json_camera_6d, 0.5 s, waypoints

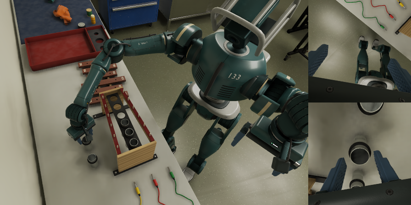R -320 162 981, -9 59 81, -64 58 -50, 51. L 269 142 560, -10 59 80, -76 -57 32, 110. Base. Camera 1029, 10 -59 -80
{"right": {"position": [-0.320, 0.162, 0.981], "rotation": [0.761, 0.564, -0.321, -0.642, 0.583, -0.498], "gripper": 0.051}, "left": {"position": [0.269, 0.142, 0.560], "rotation": [-0.646, 0.574, -0.503, -0.757, -0.567, 0.324], "gripper": 0.110}, "base": [0.000, 0.000, 0.000]}

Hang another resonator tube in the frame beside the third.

{"right": {"position": [-0.322, 0.171, 0.994], "rotation": [0.762, 0.564, -0.318, -0.639, 0.579, -0.506], "gripper": 0.026}, "left": {"position": [0.269, 0.142, 0.560], "rotation": [-0.646, 0.574, -0.503, -0.757, -0.567, 0.324], "gripper": 0.110}, "base": [0.000, 0.000, 0.000]}
